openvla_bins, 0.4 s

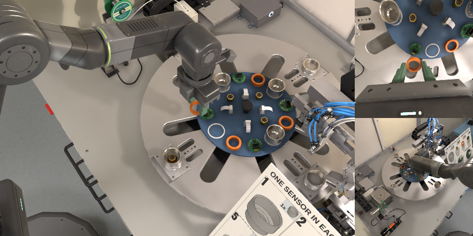R 53 -35 948, 3 50 86, 59 69 -42, 38. Base. Camera 877, -3 -51 -86

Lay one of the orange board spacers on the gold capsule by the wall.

94 184 97 128 128 128 66 128 128 128
